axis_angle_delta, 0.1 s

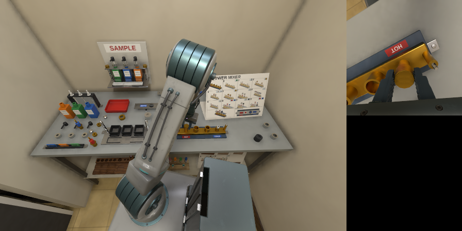R -32 -423 76, 0 0 -100, 99 -16 0, 31. Base. Head -77 49. Camera -60 73 737, 14 -64 -75, -98 -22 0

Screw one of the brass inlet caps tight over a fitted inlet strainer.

position: 0.0 0.1 -0.3; gripper: 2.1
base: 0.0 0.0 0.0
